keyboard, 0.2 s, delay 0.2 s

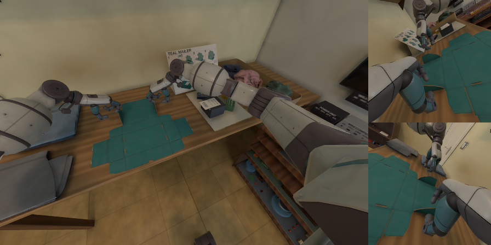R -162 507 609, -12 99 0, -99 -12 -8, 21, tips 24 29 134, 25 87 135, 8 54 93. L -416 508 499, 8 99 8, -75 11 -65, 21, tips 25 -30 134, 25 -88 136, 8 -54 93. Base. Camera 591, 0 76 65, 100 0 0

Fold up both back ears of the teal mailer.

R> d20 f28 s15 q6 j2 x1 L> a3 f27 s25 i1 e6 l2 x1
